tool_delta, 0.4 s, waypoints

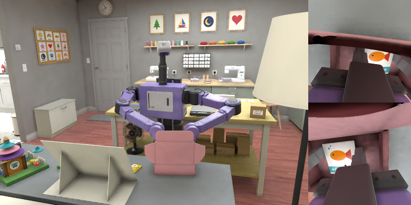R 39 662 1129, 17 93 -33, -98 18 1, 0. L 155 661 1109, -21 93 -31, -97 -18 13, 0. Base. Camera 1465, -1 25 97, 100 2 0

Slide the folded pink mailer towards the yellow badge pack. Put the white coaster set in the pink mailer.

R499506498502500500501 L498494498498499500501 B500500501
